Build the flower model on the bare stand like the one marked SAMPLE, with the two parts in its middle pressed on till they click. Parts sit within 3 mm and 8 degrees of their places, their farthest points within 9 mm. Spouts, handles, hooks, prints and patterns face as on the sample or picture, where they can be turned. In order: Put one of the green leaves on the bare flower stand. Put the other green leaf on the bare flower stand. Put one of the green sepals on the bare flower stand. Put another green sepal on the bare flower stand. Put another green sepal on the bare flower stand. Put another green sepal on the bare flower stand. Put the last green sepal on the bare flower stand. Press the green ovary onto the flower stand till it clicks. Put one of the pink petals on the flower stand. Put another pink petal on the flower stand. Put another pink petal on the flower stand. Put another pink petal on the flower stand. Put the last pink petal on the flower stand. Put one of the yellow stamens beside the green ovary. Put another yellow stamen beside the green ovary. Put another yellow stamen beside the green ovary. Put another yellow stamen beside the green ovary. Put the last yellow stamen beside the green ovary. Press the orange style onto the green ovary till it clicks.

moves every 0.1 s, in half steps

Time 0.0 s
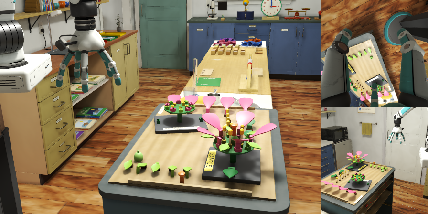C519 R445569520500600500498500600158t500410647i585472647m553573647r447573647l415472647e374458575

R498498500
B502503498
B509509493
B518518486
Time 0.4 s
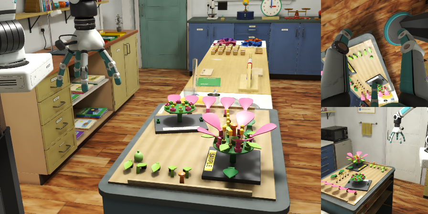C519 R445568520500600500499500600158t500410647i585472647m553573647r447573647l415472647e375458576

B527527479
B535534473
B541539469
B544542466
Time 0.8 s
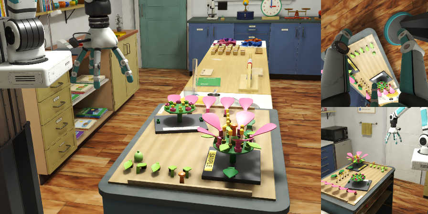C519 R456568528500600500508500600158t500410647i585472647m553573647r447573647l415472647e388458588

B546544464
B546544464
B544543466
B540539469
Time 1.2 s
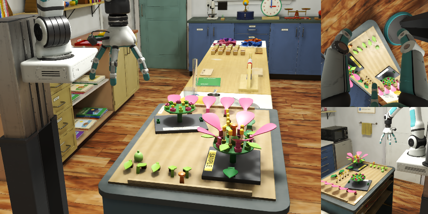C519 R469569535500600500518500598158t500410647i585472647m553573647r447573647l415472647e408458602

B534533473
B527527478
B519519484
B510510492
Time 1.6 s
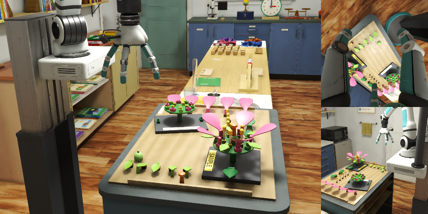C519 R476569538500600500524500597158t500410647i585472647m553573647r447573647l415472647e420458609

hold
hold
hold
hold
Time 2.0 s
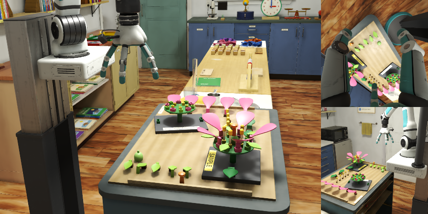C519 R475568538500600500524500597158t500410647i585472647m553573647r447573647l415472647e421458610

hold
hold
hold
hold
R498500500
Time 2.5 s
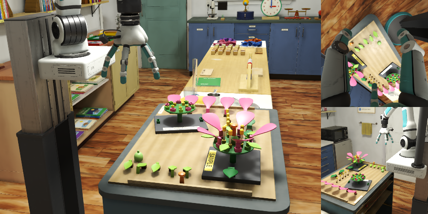C519 R476569538500600500524500597158t500410647i585472647m553573647r447573647l415472647e421458610

R498508500e500510500
R498524500e500526500
R498540500e500538500
R498548500e502542498
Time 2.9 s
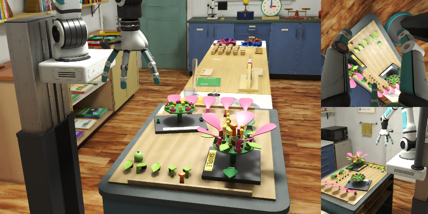C519 R476574538500600500524500597158t500410647i585472647m553573647r447573647l415472647e421463609

R498548500e502542498
R498544500e502542500
R498540502e500542500
R498534502e498540502
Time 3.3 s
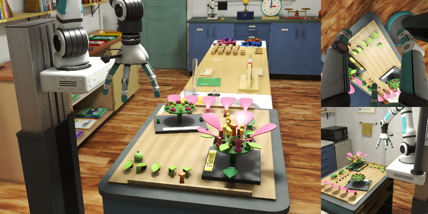C519 R476584538500600500524500597158t500410647i585472647m553573647r447573647l415472647e422472609

R498522500e497536506
hold
hold
hold
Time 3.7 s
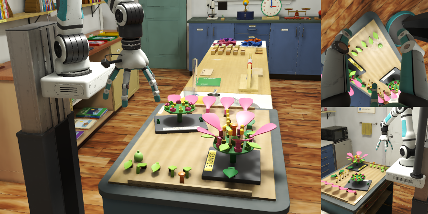C519 R475587538500600500524500597158t500410647i585472647m553573647r447573647l415472647e421477610

hold
hold
R508504517t500503500i497501500m498498500r502498500l503501500
R520512536500498500500t500506500i494502500m496495500r504495500l506502500
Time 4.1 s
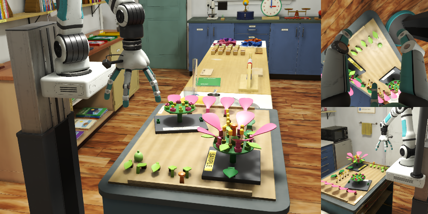C519 R477588540500600500524500597158t500412647i584473647m552571647r448571647l416473647e421477610

R542522558500494500500t500509500i491503500m495493500r505493500l509503500
R564530572500488498500t500510500i491503500m494492500r506492500l509503500
R585536575500482498500t500509500i490503500m494491500r506491500l510503500
R596540572500478498500t500507500i490503500m494491500r506491500l510503500
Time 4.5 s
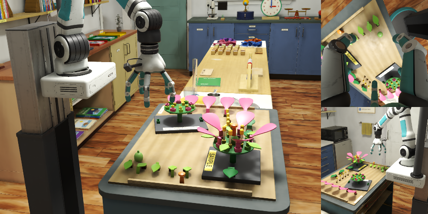C519 R492595555500600499514501599136t500424647i572476647m544561647r456561647l428476647e425477612

R604542569500476498500t500505500i490503500m494491500r506491500l510503500
R604542569502476498500t500505500i490504500m494491500r506491500l510504500
R602542570502476498500t500506500i490504500m494491500r506491500l510504500
R602542568502476496500t500507500i490504500m493491500r507491500l510504500
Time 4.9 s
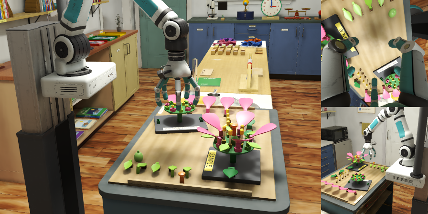C519 R514604571500600500496500600115t500431647i560481647m537551647r463551647l440481647e439481610

R604542567502476496500t500508500i489503500m493491500r507491500l511503500
R602542570502476496500t500509500i489503500m493491500r507491500l511503500
R602542570500476496500t500509500i489503500m493491500r507491500l511503500
R602540568500476496500t500509500i489504500m493491500r507491500l511504500
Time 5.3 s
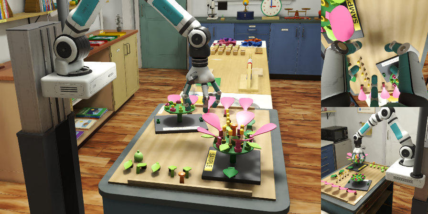C519 R537614586502600500478501598090t500441647i548484647m529541647r471541647l452484647e455490611

R604540567502476496500t500508500i494502500m497496500r503496500l506502500
R604540567502476498500t500509500i495502500m497495500r503495500l505502500
R602542568502476498500t500510500i496501500m498496500r502496500l504501500
R602542568502476496500i498500499m499499499r501499499l502500499
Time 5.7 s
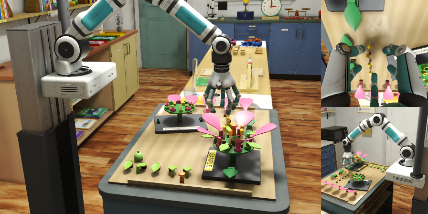C519 R560623601502600501461500592074t500452647i542487647m526535647r474535647l458487647e472503615

R602540566502476496500t500506498i489503497m494491497r506491497l511503497
R602540566502478496500t500502500i499501500m499499500r501499500l501501500
R597538560502480496500t500501500
R590534553502482498500t500508498i493503498m495494498r505494498l507503498
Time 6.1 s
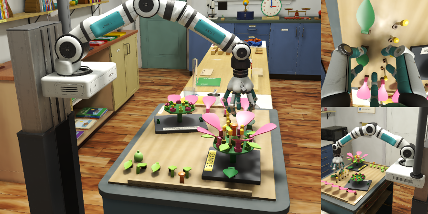C519 R581632615503600502446500584067t500456647i539488647m524533647r476533647l461488647e486521620

R568526537502486498500t500503500i502499500m501502500r499502500l498499500
R543516522
R519504508
hold
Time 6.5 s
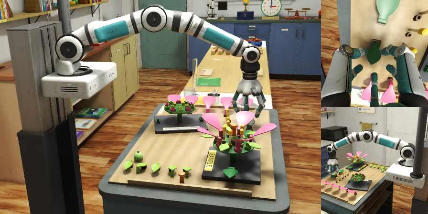C519 R590635620504600503443500582067t500459646i539487646m524533646r476533646l461487646e492535623

R498498498
hold
R498502498
R498518496
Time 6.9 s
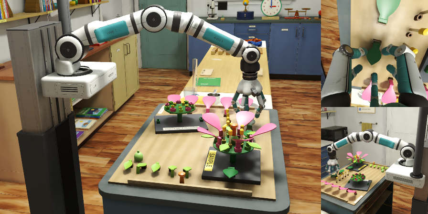C519 R590636620504600503443500582067t500459647i540487646m524534646r476534646l460487646e492536623

R498534496
R498538496
R498532498
R498518498
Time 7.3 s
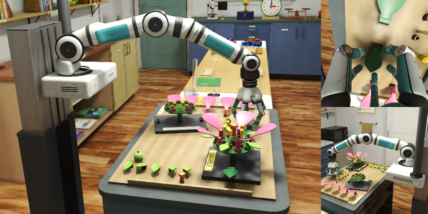C519 R590644620504600503443500582067t500459647i540487646m524534646r476534646l460487646e494540623

hold
hold
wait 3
R496496498
R494496499
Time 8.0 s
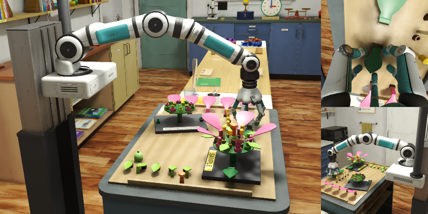C519 R590644620504600503443500582067t500459647i540487646m524534646r476534646l460487646e494541623

hold
hold
hold
R498498498498500500500t500503500i497501500m498498500r502498500l503501500
R498500500t500507500i494502500m496495500r504495500l506502500
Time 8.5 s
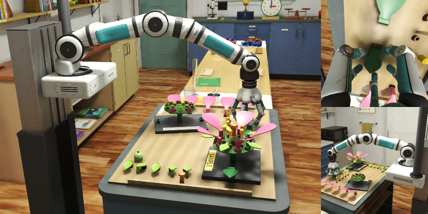C519 R590644620504600502443500582065t500460647i539487646m524533646r476533646l461487646e494540623

Rt500505500i491503500m495492500r505492500l509503500
Rt500505500i496501500m498496500r502496500l504501500
R498498498500500498500t500499500i496501500m498496500r499500500l504501500
Rt500502499i498501499m499499499r501498499l501500499
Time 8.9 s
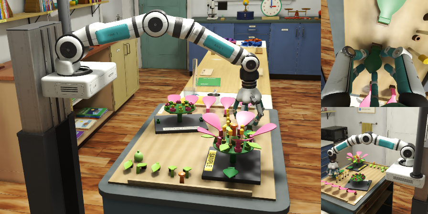C519 R590645620504600502443501582056t500464647i534489647m520527646r478530647l467489646e494540623

R498494498t500503499i496501499m498498499r503496499l503501499
R498490498
R498486498
R496482500r501497499
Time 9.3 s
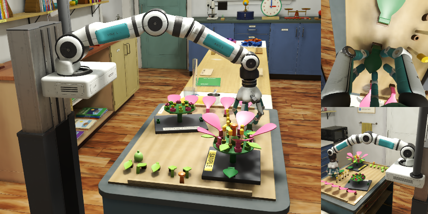C519 R590643620504600502443501582053t500465646i534490646m519526645r479529647l468489646e493539623

R496476500500502500500
R496468502500506500500
R492450505500522500500
R487432507502540500500
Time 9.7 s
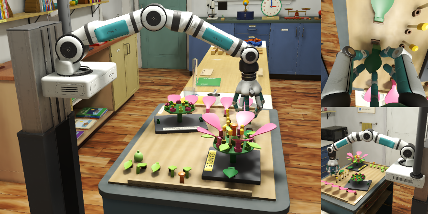C519 R589634621505600501453501588053t500465646i534490646m519526645r479529646l468489646e492534624

R466424518502562500500
R441432528502580500500
R415462537500584498500
R400494541500582500500
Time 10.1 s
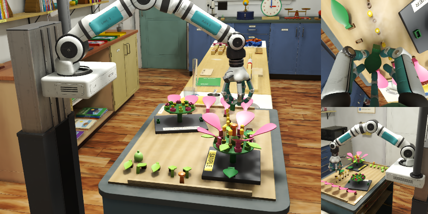C519 R575624628506600499508500600052t500465646i533490646m519526645r479529646l468490646e483515627

R390514544502582500500
R388520546502582500500
R401530535500566500500r502497499
R426544520500542500500
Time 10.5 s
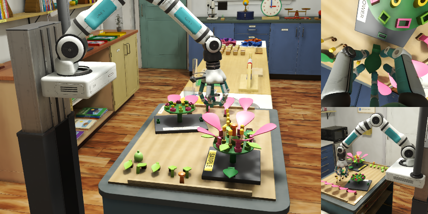C519 R554630636506600496557500582052t500465646i533490646m519526645r479529646l468490646e472502632

R456546507500522502500
R480536500
R494518499
R496504498
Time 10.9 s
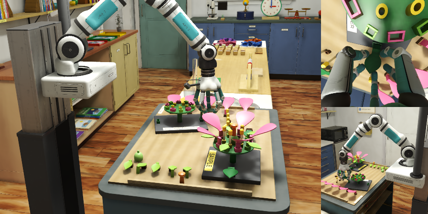C519 R550636636505600496562500578052t500465646i533490646m519526645r479529646l468490646e473503633

hold
hold
R500500498504502500500
R502502498506502499500
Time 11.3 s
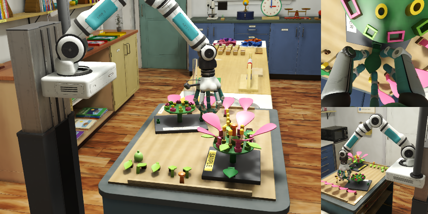C519 R550637636505600497563499578052t500465646i533490646m519526645r479529646l468490646e473503632

R500502498
R498502498
R496504500
R498504500
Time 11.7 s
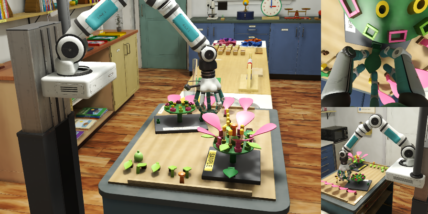C519 R550638637505600498563498578052t500465646i533490646m519526645r479529646l468490646e474504632

R498504500500498498500
R498504500500496498500
R498504498500502500500i497500499l501500500
R499504494500508500500
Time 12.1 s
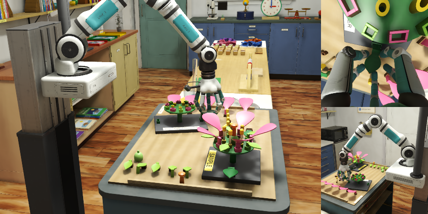C519 R550639637506600498563498578052t500466646i532490646m519526645r479529646l468490646e474504632

R497504494500504500500
R496502498502498500500
R496502502
R496500500500498500500
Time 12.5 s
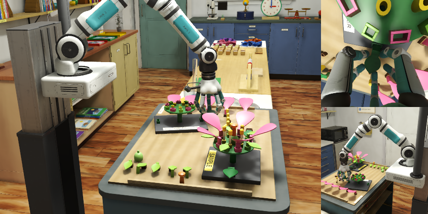C519 R550639636506600499563498578052t500466646i531490646m519526645r479528646l468490646e475505632

hold
Ri500499500l502500499
hold
R498500500500496500500
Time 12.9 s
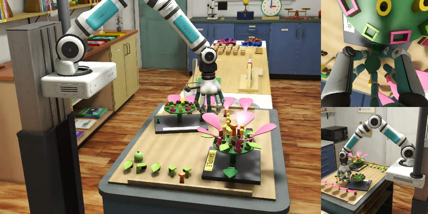C519 R550639636505600498562498578052t500466646i532490646m519526645r480528646l468490646e475505632

Rr501497499
R498500498500502500500
R495500494500510498500
R495500494500510498500
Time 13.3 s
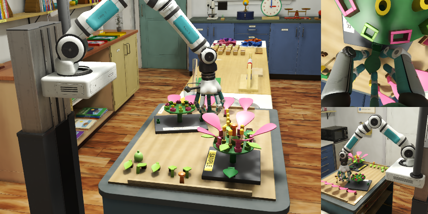C519 R550640636506600498565498576052t500466646i532489646m519526645r479528646l468490646e475505632

Ri499501500
hold
hold
R498500500r501499500l501500500
Rt500499500i500499500r500499500l501500500
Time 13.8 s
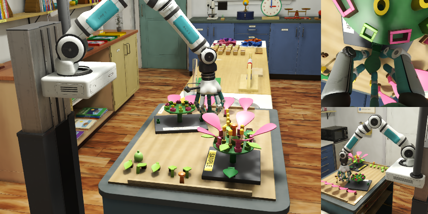C519 R551640636506600498565498576052t500466646i531490646m519526645r479529646l468489646e475505632

R500498502i501499500m500501500r500501500l499500500
R500494500i502499500m501501500r499501500
R500482500t500499500m501502500l498499500
R500470498t500498500i502499500m502502500r499501500
